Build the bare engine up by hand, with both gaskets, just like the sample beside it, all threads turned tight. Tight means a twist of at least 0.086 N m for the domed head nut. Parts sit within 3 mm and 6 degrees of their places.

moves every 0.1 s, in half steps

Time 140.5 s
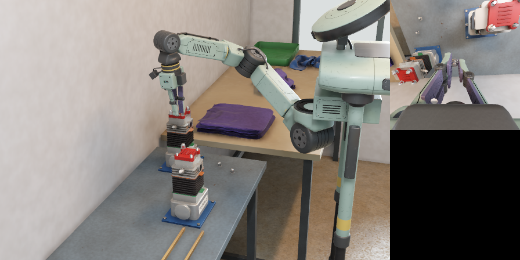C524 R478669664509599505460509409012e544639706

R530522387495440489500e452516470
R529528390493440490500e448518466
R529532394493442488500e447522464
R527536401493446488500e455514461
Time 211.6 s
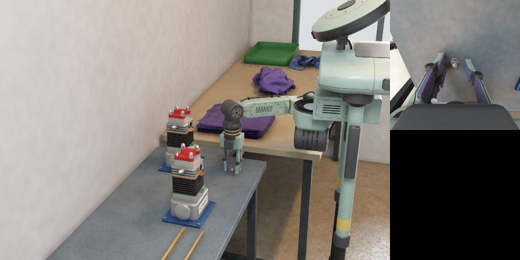C524 R528746703500600500409500541036e612694734

hold
R500500500500500500464
hold
hold
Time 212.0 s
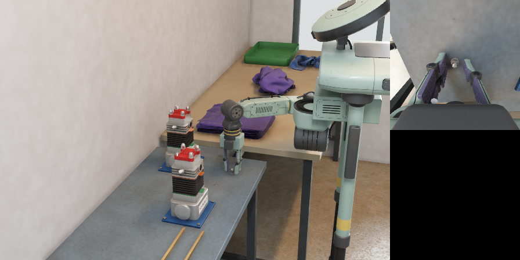C524 R528746703500600500409500541029e612694734

hold
hold
hold
hold
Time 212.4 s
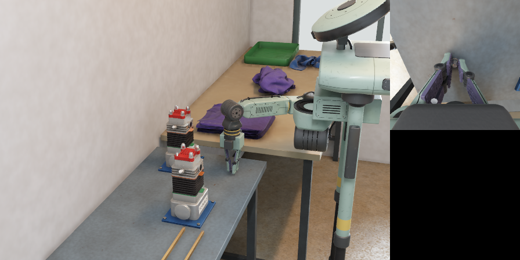C524 R528746703500600500409500541012e612694734

hold
hold
hold
R499494498500498500500
R498484496500496500500
